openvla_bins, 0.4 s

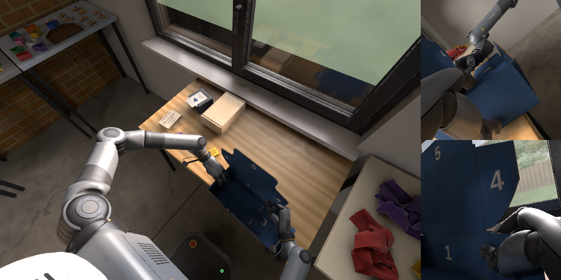R 257 286 864, -50 -38 78, 44 -89 -15, 0, tips 28 55 118, 25 67 127, 6 55 125, -13 47 119. L 43 205 947, 31 68 67, -65 -36 67, 5, tips 18 -39 121, 25 -60 123, 6 -60 123, -14 -62 120. Base. Camera 1672, -7 -51 -85

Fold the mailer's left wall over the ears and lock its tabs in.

128 128 128 128 128 128 0 128 128 128 128 128 128 128 128 128 128 128 128 129 132 135 128 128 128 1 127 130 129 128 127 128 128 128 127 128 128 128 128 128 128
